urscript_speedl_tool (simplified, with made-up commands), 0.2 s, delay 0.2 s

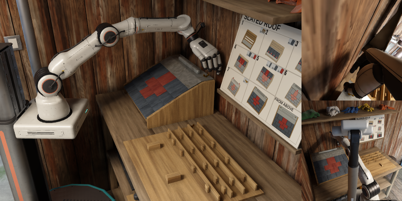R 307 672 1621, 24 96 12, 56 -4 -82, 21, tips 23 37 176, 22 98 178, 9 62 105, -14 57 94, -31 56 85. Base. Camera 928, -2 46 89, 100 4 0

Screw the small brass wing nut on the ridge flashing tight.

speedl(in_tool([-0.057, -0.101, -0.013, -0.18, -0.17, -0.38]), a=5)
rq_move(235)
set_thumb([-0.005, 0.045, 0.001])
set_index([0.001, -0.046, 0.000])
set_middle([0.000, 0.000, 0.000])
set_ring([0.000, 0.000, 0.000])
set_little([0.000, 0.000, 0.000])
set_base([0.000, 0.000, 0.00])
